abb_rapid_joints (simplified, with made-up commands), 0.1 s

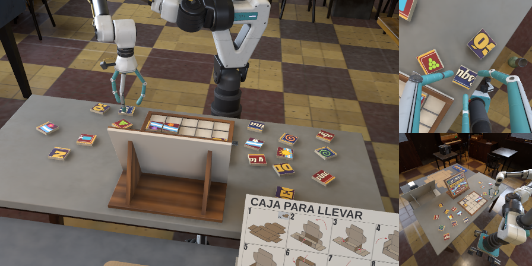R joints 71 131 -80 131 -84 73 23, 183 -479 35, 0 0 -100, -92 38 0, 72, tips 0 -42 200, 36 21 199, -37 22 200. Torso joints 283. Base. Camera 1759 -686 936, -80 26 -54, 27 96 6
MoveAbsJ [70.9,131.0,-80.2,131.3,-84.0,72.8,23.3], v10, fine, tool0;
g_MoveTo 72.0;
Set_thumb [0.0,-41.9,199.7];
Set_index [36.3,21.4,199.3];
Set_middle [-37.2,21.7,199.7];
Set_torso [283.0];
Set_base [0.0,0.0,0.0];

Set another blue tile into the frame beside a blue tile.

MoveAbsJ [70.8,131.2,-80.6,131.2,-84.4,72.5,23.0], v30, fine, tool0;
g_MoveTo 72.1;
Set_index [36.5,21.1,199.6];
Set_middle [-36.9,21.7,199.7];
Set_base [0.0,0.1,0.0];
